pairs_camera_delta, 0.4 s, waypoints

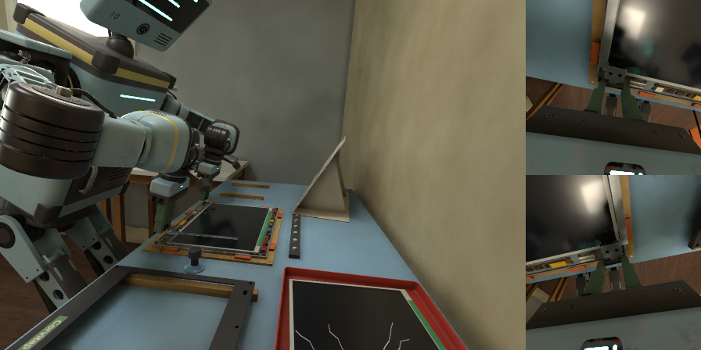R -243 121 690, -26 94 21, -13 18 -98, 29. L -204 71 985, -25 94 22, -13 19 -97, 29. Base. Camera 311, 5 -98 -19

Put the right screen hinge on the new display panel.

R: position x=+2 y=+4 z=+6 rotation rx=+0.3 ry=+0.5 rz=-0.1 grip=-29 | L: position x=-1 y=-1 z=+0 rotation rx=-0.2 ry=-0.6 rz=+0.3 grip=-28 | base forward=+0 left=+0 turn_left=+0.0
